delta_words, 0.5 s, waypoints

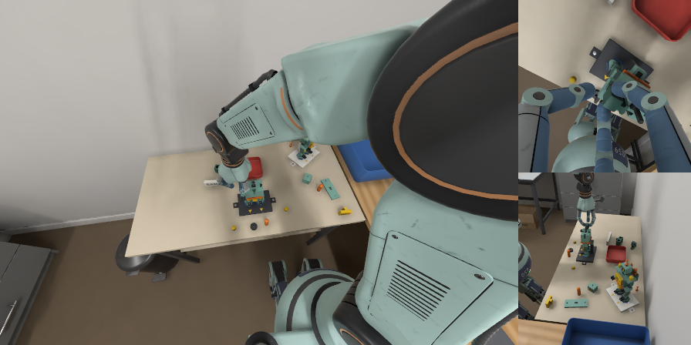R -72 521 276, -2 100 2, 98 2 19, 23, tips 0 -21 143, 15 9 150, -17 9 149. Base. Camera 705, 0 85 53, 100 0 0

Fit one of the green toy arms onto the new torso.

R down 8 close 15t500500500i495500499m504499499
